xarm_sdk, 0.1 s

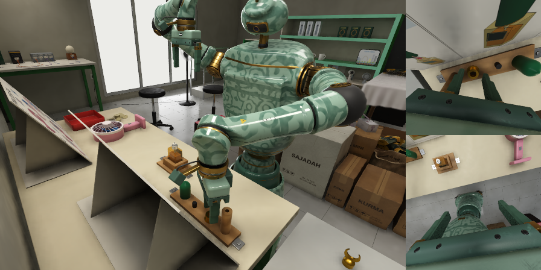R 385 -148 318, 0 0 -100, 0 -100 0, 110. L 622 227 38, -1 1 -100, -50 -87 0, 41. Base. Camera 912 485 444, -63 -64 -45, -72 69 2
right.set_servo_cartesian([384.8, -148.0, 317.9, 180.0, 0.1, 0.0])
right.set_gripper_position(850)
left.set_servo_cartesian([621.9, 226.6, 38.3, -179.8, 0.8, -29.8])
left.set_gripper_position(320)
base.move(0.0, 0.0, 0.0)

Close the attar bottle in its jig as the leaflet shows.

right.set_servo_cartesian([384.3, -148.1, 318.2, 180.0, 0.1, 0.0])
left.set_servo_cartesian([621.1, 226.8, 26.3, -179.4, 0.4, -29.8])
base.move(0.1, -0.1, 0.0)
